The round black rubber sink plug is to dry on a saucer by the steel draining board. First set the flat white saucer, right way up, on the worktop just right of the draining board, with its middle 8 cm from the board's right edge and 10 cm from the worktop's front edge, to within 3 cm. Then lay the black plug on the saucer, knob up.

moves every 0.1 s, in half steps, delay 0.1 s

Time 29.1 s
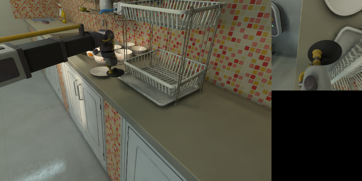C531 R467593461510599503538493592000e447546441

R435500600
R435506600
R436514598
R445526584
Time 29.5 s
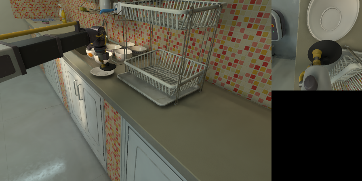C531 R455594480510599503538493592000e437547459

R458534566
R473540541
R485540524
R492530510
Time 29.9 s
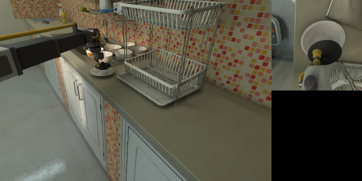C531 R447601492510599503538493592000e431554468

R497520503
hold
hold
hold
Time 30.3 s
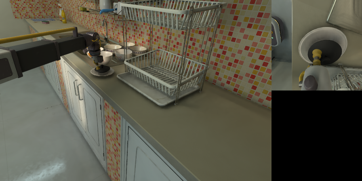C531 R446604493510599503538493592000e431556468

R500508500
R498514499
R498518499
R501514498500500500530
